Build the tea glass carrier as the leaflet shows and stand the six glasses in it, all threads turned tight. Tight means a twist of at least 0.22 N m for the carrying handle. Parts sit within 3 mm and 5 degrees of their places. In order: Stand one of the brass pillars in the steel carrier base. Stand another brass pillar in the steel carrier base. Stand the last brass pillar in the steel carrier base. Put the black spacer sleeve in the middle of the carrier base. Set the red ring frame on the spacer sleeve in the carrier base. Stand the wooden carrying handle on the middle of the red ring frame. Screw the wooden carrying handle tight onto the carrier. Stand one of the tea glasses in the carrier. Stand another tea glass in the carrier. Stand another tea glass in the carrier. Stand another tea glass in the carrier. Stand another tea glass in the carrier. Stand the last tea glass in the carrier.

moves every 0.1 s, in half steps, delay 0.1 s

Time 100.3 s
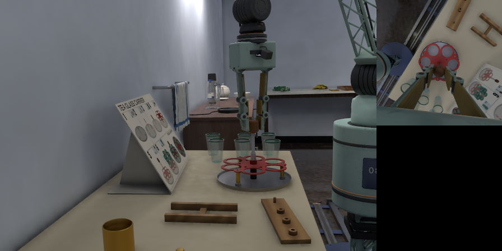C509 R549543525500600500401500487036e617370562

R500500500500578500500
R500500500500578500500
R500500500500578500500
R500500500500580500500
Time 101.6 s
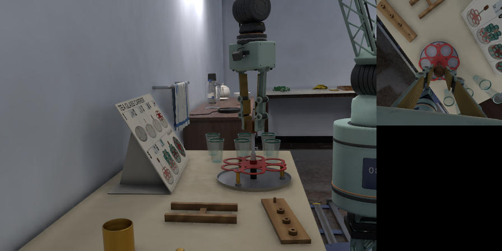C509 R549543525500600500437500578049e617370562

hold
hold
R500500500500492500500
R500500500500462500500
R500500500500434500500
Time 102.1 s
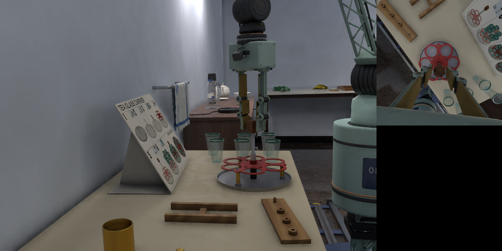C509 R549543525500600500435500576049e617370562

R500500500500422500500
R500500500500420500500
R500500500500422500500
R500500500500422500500
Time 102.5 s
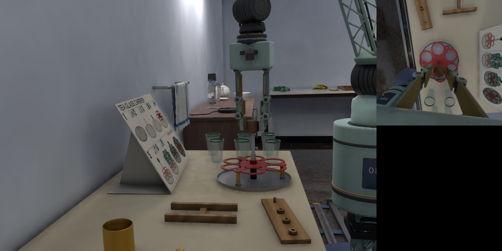C509 R549543525500600500403500524048e617370562

R500500500500420500500
R500500500500420500500
R500500500500422500500
R500500500500422500500
